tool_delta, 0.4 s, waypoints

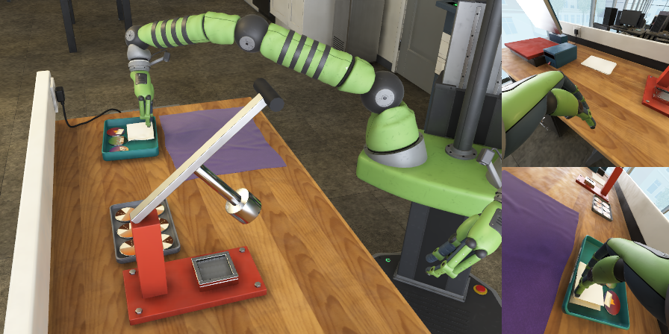R -317 712 1443, 0 100 5, 10 5 -99, 9, tips 17 24 147, 15 61 144, 6 34 81. L 326 616 685, -53 82 22, 39 0 92, 7, tips 17 -26 146, 15 -61 144, 6 -34 83. Camera 1634, 0 52 85, 100 0 0

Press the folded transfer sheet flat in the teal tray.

R496496502496504536497t499497498i501499500m500500501 L500500500499500501499t498506499i500500500m500500499
